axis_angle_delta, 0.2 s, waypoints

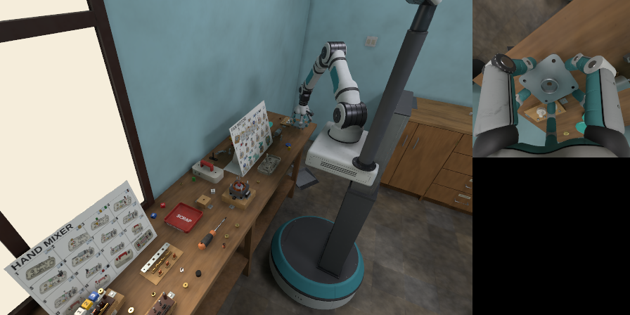R 401 -463 74, 0 0 -100, 100 9 0, 84, tips 0 -51 147, 46 -15 146, 29 40 146, -29 40 146, -46 -15 147. Base. Camera -25 1137 958, 41 -69 -60, -86 -52 2

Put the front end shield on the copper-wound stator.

position: 0.0 0.1 1.4; gripper: 6.9; thumb: 0.0 0.7 -0.1; index: -0.9 0.1 -0.2; middle: -0.1 -0.7 -0.1; ring: 0.2 -0.8 -0.1; little: 0.9 0.2 -0.2
base: 0.0 0.0 0.0
